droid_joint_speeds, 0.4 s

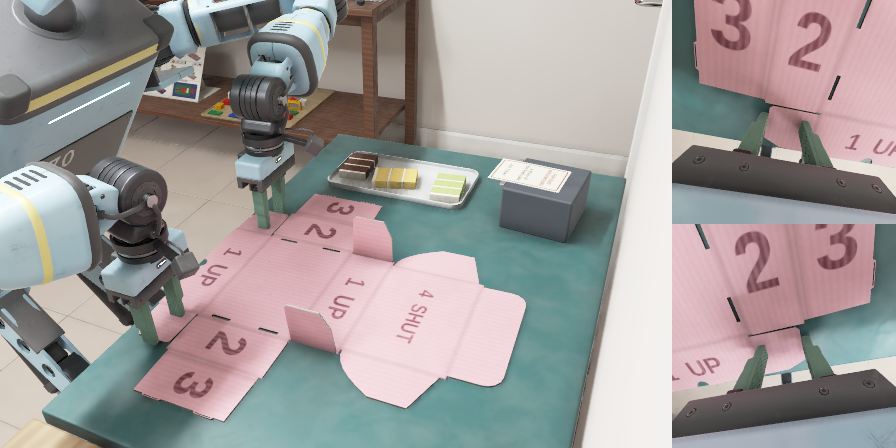R joints 127 48 -98 127 88 -83 78, 413 -181 15, -1 2 -100, 1 -100 -2, 48. L joints 138 35 -110 125 91 -72 89, 409 117 14, 1 -3 -100, 2 -100 3, 44. Torso joints 278. Base. Camera 942 -665 583, -39 75 -54, 90 43 -5

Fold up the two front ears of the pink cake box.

[0.04, 0.06, 0.03, 0.02, 0.05, -0.04, -0.06, 0.60, 0.04, 0.06, 0.02, 0.05, 0.04, -0.03, -0.02, 0.60, 0.000, 0.000, 0.000, 0.000]
